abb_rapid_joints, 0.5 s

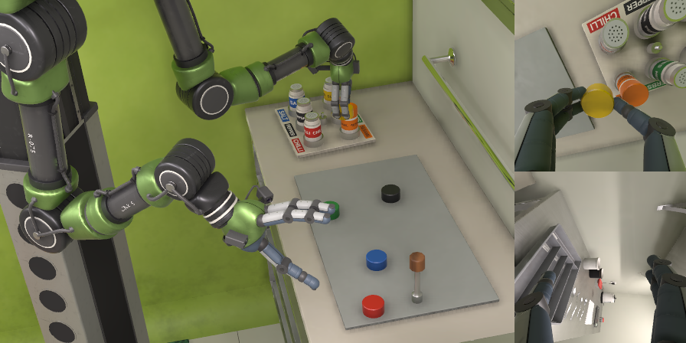R joints 9 -15 142 4 -88 -4, 532 -257 405, 98 -6 -20, 20 -2 98, 126, tips 0 -75 146, 12 74 147, -12 74 147. L joints 48 4 96 -27 -71 -133, 363 598 131, 1 -3 -100, -4 100 -3, 34, tips 0 24 144, 12 -27 146, -12 -27 146. Torso joints 753. Base. Camera 836 -1209 1246, -31 76 -57, 95 31 -10
T_ROB_R: MoveAbsJ [9.1,-15.2,141.6,4.0,-87.8,-3.8], vmax, fine, tool0;
T_ROB_R: g_MoveTo 126.1;
T_ROB_R: Set_thumb [0.0,-74.9,145.6];
T_ROB_R: Set_index [11.5,73.7,146.7];
T_ROB_R: Set_middle [-11.5,73.7,146.7];
T_ROB_L: MoveAbsJ [48.0,3.7,95.6,-27.0,-70.8,-133.1], vmax, fine, tool0;
T_ROB_L: g_MoveTo 34.3;
T_ROB_L: Set_thumb [0.0,24.0,143.6];
T_ROB_L: Set_index [11.5,-27.3,146.1];
T_ROB_L: Set_middle [-11.5,-27.5,146.2];
Set_torso [752.6];
Set_base [0.0,0.0,0.0];

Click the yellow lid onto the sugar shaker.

T_ROB_R: MoveAbsJ [9.1,-15.2,141.6,4.0,-87.7,-3.8], vmax, fine, tool0;
T_ROB_R: Set_index [11.5,73.6,146.8];
T_ROB_R: Set_middle [-11.5,73.6,146.8];
T_ROB_L: MoveAbsJ [61.1,17.0,81.7,-23.3,-67.7,-139.7], vmax, fine, tool0;
T_ROB_L: g_MoveTo 19.2;
T_ROB_L: Set_thumb [0.0,-17.8,118.7];
T_ROB_L: Set_index [11.5,11.6,128.1];
T_ROB_L: Set_middle [-11.5,12.5,127.3];
Set_base [0.1,0.2,0.0];
